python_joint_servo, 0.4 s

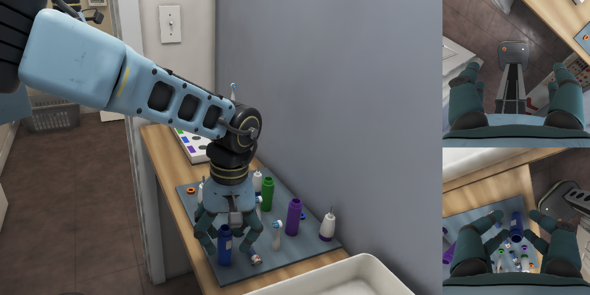R joints 64 131 -96 121 92 -59 -142, 178 -546 85, 0 0 -100, -64 77 0, 38, tips 19 -27 131, 19 27 131, -19 20 130, -19 -20 130. L joints 101 11 -79 115 -74 97 16, 283 -35 278, 0 0 -100, 0 -100 0, 112, tips 19 66 131, 19 -66 131, -19 -66 131, -19 66 131. Torso joints 765. Base. Camera -175 -763 494, 73 48 -48, 56 -83 2
right.servo_j([1.108, 2.285, -1.671, 2.104, 1.609, -1.032, -2.475])
right.gripper.move(0.038)
right.move_thumb(0.019, -0.027, 0.131)
right.move_index(0.019, 0.027, 0.131)
right.move_middle(-0.019, 0.020, 0.130)
right.move_ring(-0.019, -0.020, 0.130)
left.servo_j([1.763, 0.199, -1.371, 2.011, -1.296, 1.701, 0.277])
left.gripper.move(0.112)
left.move_thumb(0.019, 0.066, 0.131)
left.move_index(0.019, -0.066, 0.131)
left.move_middle(-0.019, -0.066, 0.131)
left.move_ring(-0.019, 0.066, 0.131)
torso.move(0.765)
base.move(0.000, 0.000, 0.000)

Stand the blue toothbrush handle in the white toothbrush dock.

right.servo_j([1.111, 2.305, -1.618, 2.126, 1.640, -1.075, -2.403])
right.move_index(0.019, 0.028, 0.131)
right.move_middle(-0.019, 0.012, 0.127)
right.move_ring(-0.019, -0.012, 0.127)
left.servo_j([1.763, 0.200, -1.371, 2.012, -1.296, 1.701, 0.277])
